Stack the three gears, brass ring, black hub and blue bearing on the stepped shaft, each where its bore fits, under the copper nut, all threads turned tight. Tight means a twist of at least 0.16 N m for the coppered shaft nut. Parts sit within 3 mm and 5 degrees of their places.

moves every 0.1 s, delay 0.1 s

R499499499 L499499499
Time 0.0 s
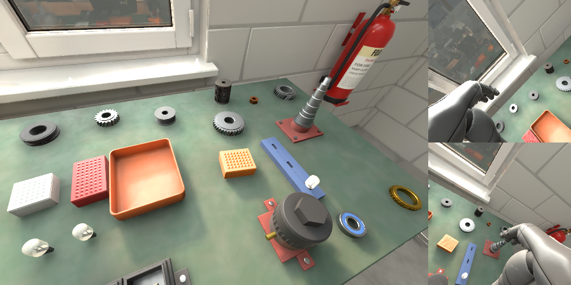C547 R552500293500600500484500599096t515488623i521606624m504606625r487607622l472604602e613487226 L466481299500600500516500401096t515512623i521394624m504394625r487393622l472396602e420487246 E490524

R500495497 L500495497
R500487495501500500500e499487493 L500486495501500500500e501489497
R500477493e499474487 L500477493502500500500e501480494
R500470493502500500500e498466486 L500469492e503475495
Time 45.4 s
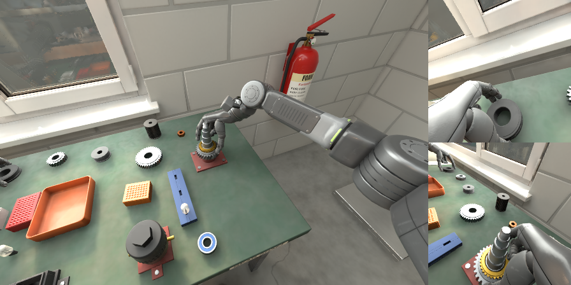C545 R493602353472591469426500567050t515502624i515591625m506543574r490541564l478540558e574560291 L321615337521597516561500421078t515500625i524407625m506407626r490460566l478461560e366553244 E510532

Rl500500501 Lt500496500i500505500m500505500
Rr500499501l500499501 Lt500496500i500505500m500505500
Lt500496500i500501500m500505500
Lt500496500i500499500m500499500
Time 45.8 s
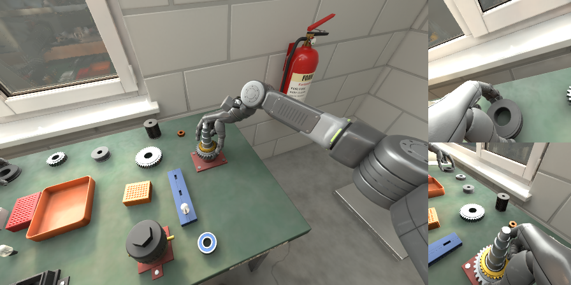C545 R493602353472591469426500567050t515502624i515591625m506543574r490540566l479539560e574560291 L321615337521597516561500421068t515496625i524412625m506413626r490460566l478461560e366553244 E510532

Lt500493500i500504500m500503499
Lt501478499i499512500m500511498r500500497l500500498
Lt502464495i499520499m499519496l501500497
Lt502461493i499521498m499520496r500500497
Lt502460492i498521498m500521496r500500497l501499497
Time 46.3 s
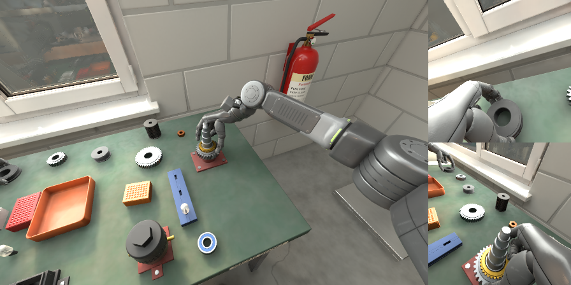C545 R493602353472591469426500567050t515502624i515591625m506543574r490540566l479539560e574560291 L321615336521597516561499421064t515493625i524414625m506414625r490460563l479461557e366553244 E510532

Lr500500497
R502494500 L502492499i498521498l501500498
R504486502 L504483499r500500497l500500498
R506474504 L513472500501503500500
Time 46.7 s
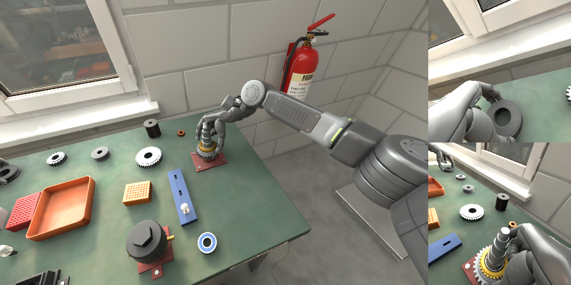C545 R494600353472591469426500567050t515502624i515591625m506543574r490540566l479539560e575559291 L322613336521597515561499421064t514493625i524414625m506414625r490460560l479460554e366552243 E510532

R507461504 L526464501501506500500t504460492r500499497l500500498
R506453500 L538460503501509500500
R505449493e502472499 L545461503500510500500l500499498
R506450483e512472496 L548463503500511500500e499500491
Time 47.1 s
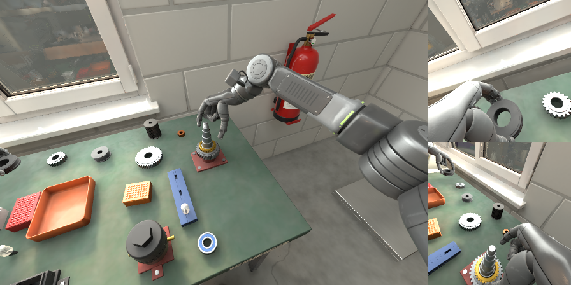C545 R496583354472591469426500567050t515502624i515591625m506543574r490540566l479539560e575550291 L335599338522597513552500414064t515493625i524414625m506414625r490459557l479460552e365550236 E510532

R508453474e521474492 L548464503500512500500r500499499e499502495
R510461465 L549466503500512500500
R512467459 L550468504500511500500
R514473454 L552471504500511500500r499499499l500499499
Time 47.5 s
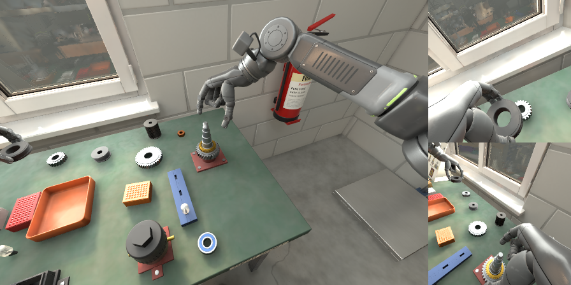C545 R500565339472591469426500567050t515502624i515591625m506543574r490540566l479539560e587541287 L357585340524597509536500407064t515493625i524414625m506414625r490458557l478459551e365550235 E510532

R514479451e534488482 L553474504500512499500
R514483449e533488480 L554477504500512499500
R515487449e532492479 L554479504500512499500
R515491448e531495478 L556481505501512500500
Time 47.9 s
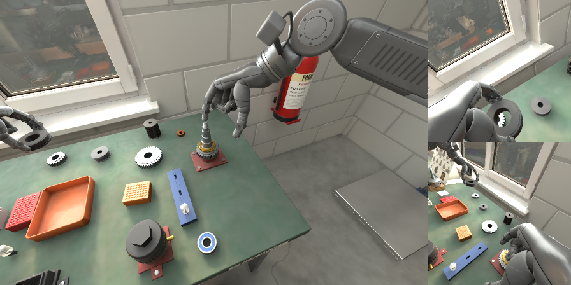C545 R505559321472591470426500567050t515502624i515591625m506543574r490540566l479539560e601537279 L377578341525597505521500402064t515493625i524414625m506414625r490458556l478458550e365550238 E510532

R515496448e530497477 L556484505501512500500
R514501449e529498476 L558487504500512500500
R514505452499500500500 L558490504500511499500
R512508460 L557493504500511499500
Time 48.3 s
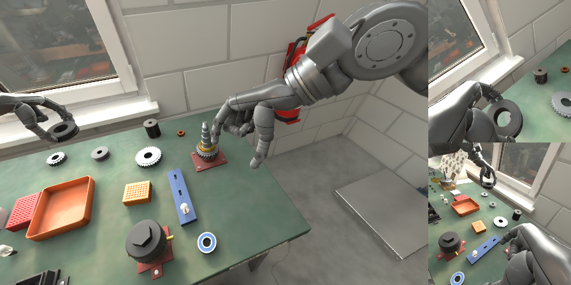C545 R510559301472591469426500568050t515502624i515591625m506543574r490540566l479539560e613536269 L400573343526597502505500400064t515493625i524414625m506414625r490458556l478458550e366551247 E510532

R509507470 L557495505500511500500
R505505481 L558495505500511500500
L558495505500511500500
L558496504500511500500e513500534
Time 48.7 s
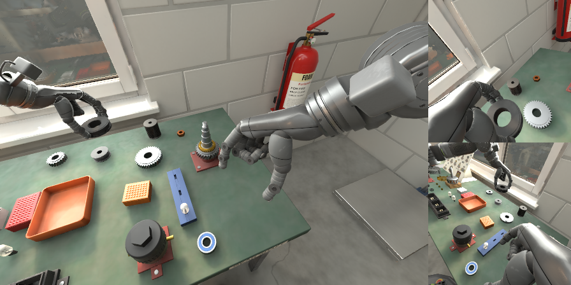C545 R512562292471591469426500568050t515502624i515591625m506543574r490540566l479539560e617537265 L423572345526597497489500401064t515493625i524414625m506414625r490458556l478458550e369552259 E510532

L558496504500511499500e514499533
L558495504501511499500
R501500498 L559496504500511500500
R501499499 L558495504500511500500
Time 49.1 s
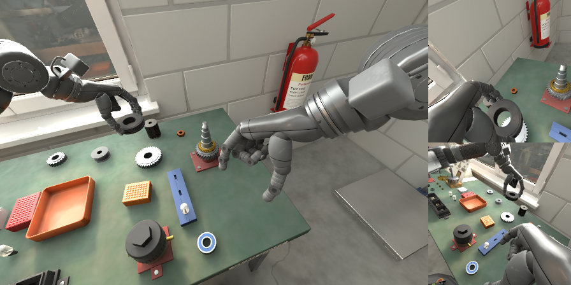C545 R512562292472591469426500567050t515502624i515591625m506543574r490540566l479539560e617537265 L447572347525597493474500403064t515493625i524414625m506414625r490458556l478458550e376552274 E510532

L558495504501511500500
L558495504501511500500
L557496504500511500500e532497535
L556496504500511499500e533496532
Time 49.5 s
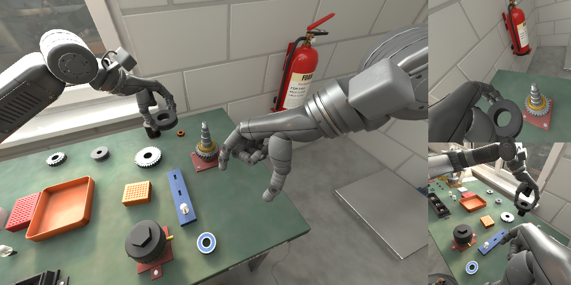C545 R512562292472591469426500567050t515502624i515591625m506543574r490540566l479539560e616537265 L470571349523597489459500409064t515493625i524414625m506414625r490458556l478458550e389552289 E510532

L554496503500510499500
L547495503501509500500
L535496502501507500500
L521497501
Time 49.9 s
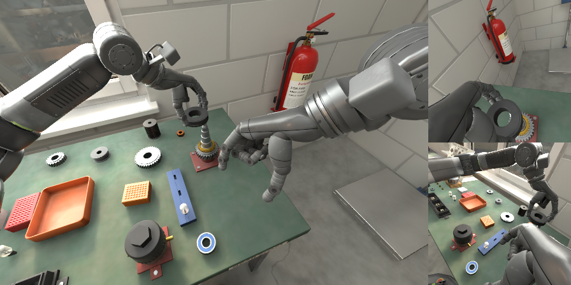C545 R512562292472591469426500567050t515502624i515591625m506543574r490540566l479539560e616537265 L489570351522597486447500415064t515493625i524414625m506414625r490458556l478458550e401551299 E510532

L509498499
hold
hold
hold
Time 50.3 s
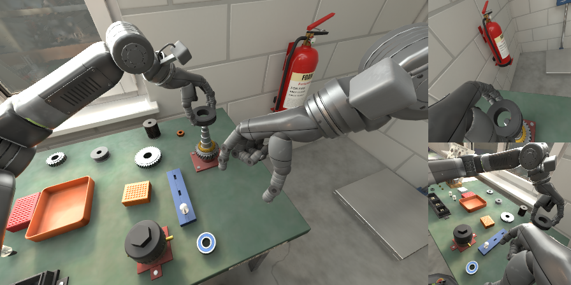C545 R512562292472591469426500567050t515502624i515591625m506543574r490540566l479539560e616537265 L491570351522597486447500415064t515493625i524414625m506414625r490458556l478458550e403551300 E510532

L500497499
hold
R500499498
L499497498
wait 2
L500498499
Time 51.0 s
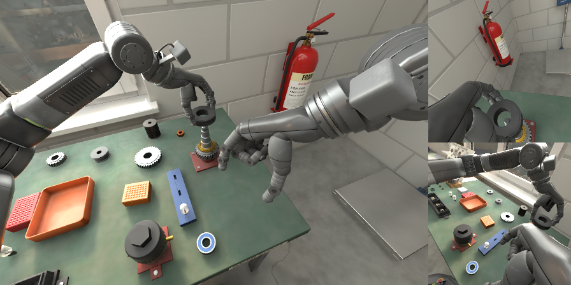C545 R512562292472591469426500567050t515502624i515591625m506543574r490540566l479539560e616537265 L491570351522597486447501415064t515493625i524414625m506414625r490458556l478458550e403551300 E510532

hold
L500499500
L501506501
L502515502
L502525501
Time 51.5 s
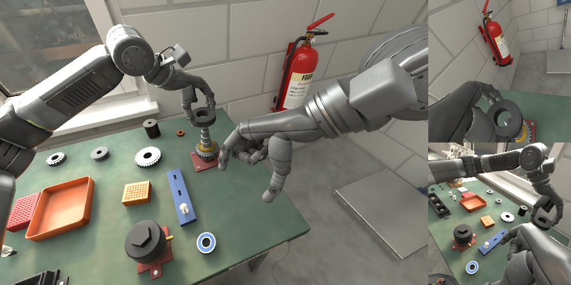C545 R512562292472591469426500567050t515502624i515591625m506543574r490540566l479539560e616537265 L491573352523596486447500415064t515493625i524414625m506414625r490458556l478458550e403553300 E510532

L501531500
L500534499e496514497
L499533499e496512496
L499525499
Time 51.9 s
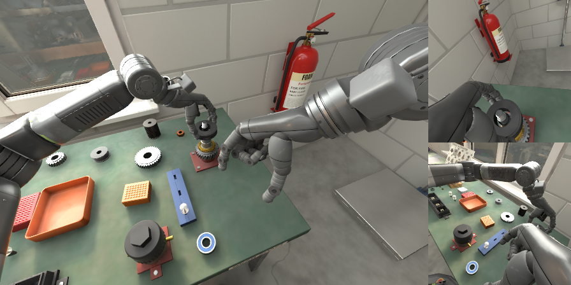C545 R512562292472591469426500567050t515502624i515591625m506543574r490540566l479539560e616537264 L491588352522597486447500415064t515493625i524414625m506414625r490458556l478458550e401559299 E510532

L500515499
L500512499
L500512499
L500511499
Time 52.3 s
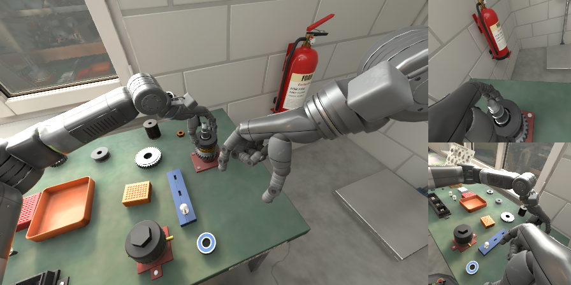C545 R512562292472591469426500567050t515502624i515591625m506543574r490540566l479539560e616537265 L491595352522596486447500415064t516493625i524414625m506414625r490458556l478458550e400562298 E510532

L500508499
L500504499
hold
hold
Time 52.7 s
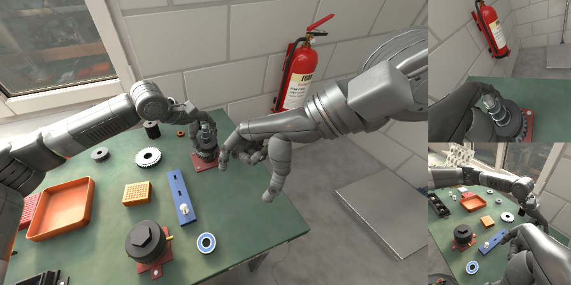C545 R512562292472591469426500567050t515502624i515591625m506543574r490540566l479539560e616537265 L491598352523596486447501415064t516493625i524414625m506414625r490458556l478458550e400564298 E510532

hold
L500501499500501500500t501479498i499511500m500510499
Lt499500500i500501500m500501500
Lt500501500i500499500m500499500
Lt499501500i500499500m500498500
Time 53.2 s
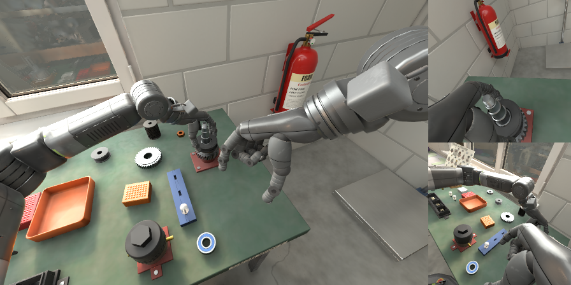C545 R512562292472591469426500567050t515502624i515591625m506543574r490540566l479539560e616537265 L491598352522596486446500416067t517495625i524413625m506413625r490458556l478458550e400564298 E510532

Lt500501500i500498500m500498500
L500499499t500502500i500497500m500498500
Lt499508500i500491500m500492500r500500503l500501503
Lt499509500i500491500m500490500r500501503
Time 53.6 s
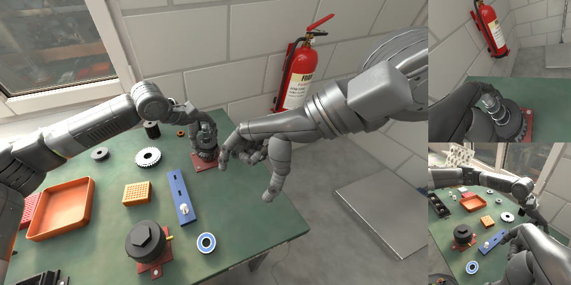C545 R512562292472591469426500567050t515502624i515591625m506543574r490540566l479539560e616537265 L491598352522596486446500416075t516498625i524408626m506409625r490458556l478458551e400564298 E510532

Lm500492500r500502507l501502506
Lt500502500r500500504l501501503
L498494500t500505499i500495500m500495500r500500503l501502504
L495485501t500507499i499495500m500492500r500500502l501501503
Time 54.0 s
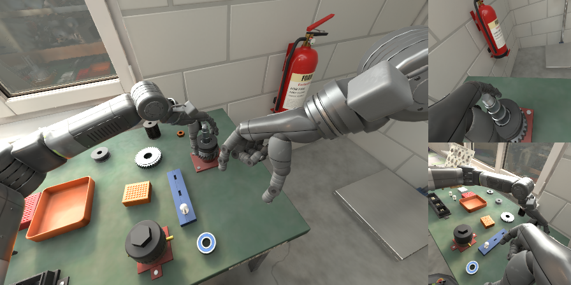C545 R512562292472591469426500567050t515502624i515591625m506543574r490540566l479539560e616537265 L491597352522596486446500416093t515507624i524398625m506399626r490459562l478461557e400564298 E510532

L484481502501500501500i499494499r500500502
L468484502501500502500r500500502
L453492501501500503500r500500502l500500501
L446498500502500503500e471496476
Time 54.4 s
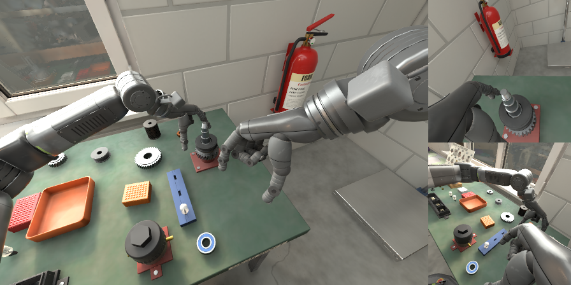C545 R512562292472591469426500567050t515502624i515591625m506543574r490540566l479539560e616537265 L479592353520597487446500416096t515512623i523395625m507394625r490459565l479461559e394561294 E510532

L444503500502500503500e470495473
L445504500502500503500
L445504500502500504500
L445504500502500504500
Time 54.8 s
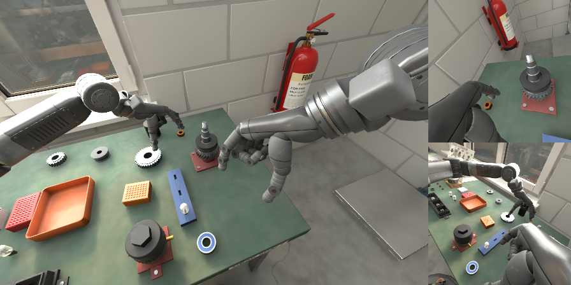C545 R512562292472591469426500567050t515502624i515591625m506543574r490540566l479539560e616537265 L457593354516598490446500416096t515512623i523395625m507394625r490459565l478461559e382559282 E510532

L448509500501500504500
L456518499501500503500
L470524498501500502500
L486524498
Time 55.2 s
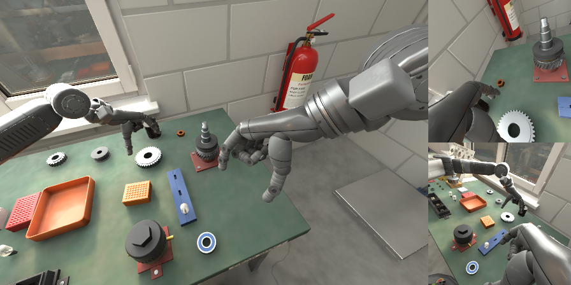C545 R512562292472591469426500567050t515502624i515591625m506543574r490540566l479539560e616537265 L438600354512599492446500416096t515512623i523395625m507394625r490459565l478461559e376560273 E510532

L497517498
hold
hold
L501498499
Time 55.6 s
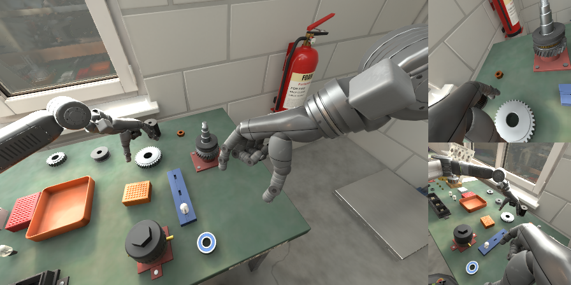C545 R512562292472591469426500568050t515502624i515591625m506543574r490540566l479539560e616537265 L437605354512599492446500416096t515512623i523395625m507394625r490459565l478461559e376561272 E510532

hold
L502500499
L503505498
L504511497
L504516496
L503518497
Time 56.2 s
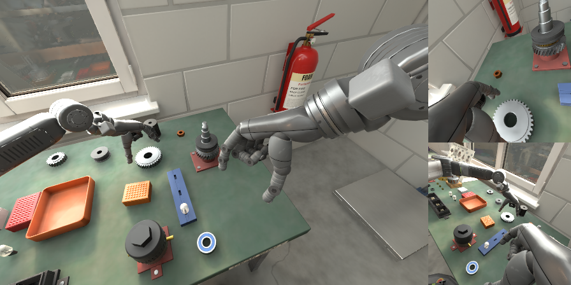C545 R512562292472591469426500567050t515502624i515591625m506543574r490540566l479539560e616537265 L438609353512599492446500416096t515512623i523395625m507394625r490459565l478461559e376562272 E510532

L502515498
L502512498
L502506498
hold
